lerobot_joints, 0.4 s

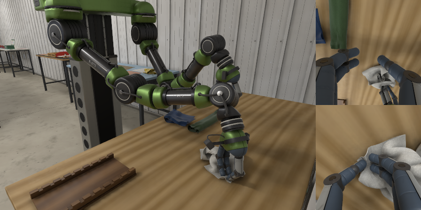R joints -13 53 47 -27 -72 -133, 787 -106 877, -3 2 -100, -85 53 4, 4, tips 0 -12 145, 12 9 147, -12 9 147. L joints -11 36 104 -9 -100 -170, 645 133 1012, 0 -1 -100, 100 7 0, 34, tips 0 26 146, 12 -25 147, -12 -25 147. Torso joints 539. Base. Camera 974 -609 1279, -65 68 -34, 73 69 -1
{"right_j1.pos": -12.7, "right_j2.pos": 53.0, "right_j3.pos": 46.5, "right_j4.pos": -26.8, "right_j5.pos": -72.3, "right_j6.pos": -133.2, "right_grip.pos": 3, "right_thumb_x.pos": 0.0, "right_thumb_y.pos": -11.9, "right_thumb_z.pos": 145.2, "right_index_x.pos": 11.5, "right_index_y.pos": 9.1, "right_index_z.pos": 146.7, "right_middle_x.pos": -11.5, "right_middle_y.pos": 9.5, "right_middle_z.pos": 146.8, "left_j1.pos": -10.6, "left_j2.pos": 35.8, "left_j3.pos": 104.3, "left_j4.pos": -9.3, "left_j5.pos": -100.5, "left_j6.pos": -170.2, "left_grip.pos": 27, "left_thumb_x.pos": 0.0, "left_thumb_y.pos": 26.3, "left_thumb_z.pos": 145.7, "left_index_x.pos": 11.5, "left_index_y.pos": -25.1, "left_index_z.pos": 146.7, "left_middle_x.pos": -11.5, "left_middle_y.pos": -24.9, "left_middle_z.pos": 146.6, "t1.pos": 538.7, "forward.pos": 0.0, "left.pos": 0.0, "turn_left.pos": 0.0}

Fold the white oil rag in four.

{"right_j1.pos": -12.8, "right_j2.pos": 53.2, "right_j3.pos": 45.9, "right_j4.pos": -26.3, "right_j5.pos": -72.5, "right_j6.pos": -133.3, "right_grip.pos": 0, "right_thumb_x.pos": 0.0, "right_thumb_y.pos": -6.0, "right_thumb_z.pos": 145.4, "right_index_x.pos": 11.5, "right_index_y.pos": 1.2, "right_index_z.pos": 146.9, "right_middle_x.pos": -11.5, "right_middle_y.pos": 1.3, "right_middle_z.pos": 146.9, "left_j1.pos": -10.6, "left_j2.pos": 35.9, "left_j3.pos": 104.1, "left_j4.pos": -9.3, "left_j5.pos": -100.4, "left_j6.pos": -170.2, "left_grip.pos": 27, "left_thumb_x.pos": 0.0, "left_thumb_y.pos": 26.5, "left_thumb_z.pos": 145.8, "left_index_x.pos": 11.5, "left_index_y.pos": -25.5, "left_index_z.pos": 146.8, "left_middle_x.pos": -11.5, "left_middle_y.pos": -24.7, "left_middle_z.pos": 146.6, "t1.pos": 538.5, "forward.pos": 0.0, "left.pos": 0.1, "turn_left.pos": 0.0}
